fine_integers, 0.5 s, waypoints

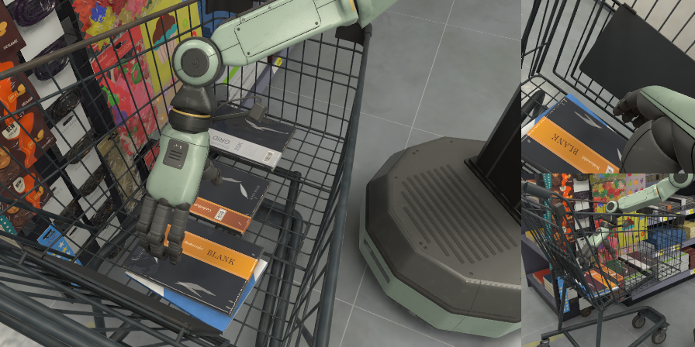R 753 6 602, -3 1 -100, 69 73 -1, 115, tips 19 -26 140, 27 139 141, 5 139 141, -17 140 137. Camera 793 431 1227, -22 -59 -78, -94 35 0
75334,615,60152,-11519,-28868,27,11520,1916,-2636,13969,2702,13867,14079,514,13932,14124,-1671,13961,13651

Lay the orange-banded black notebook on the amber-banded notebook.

69255,-10103,55566,-11820,-28600,305,11520,1913,-2652,13950,2696,13879,14069,515,13943,14112,-1664,13977,13633
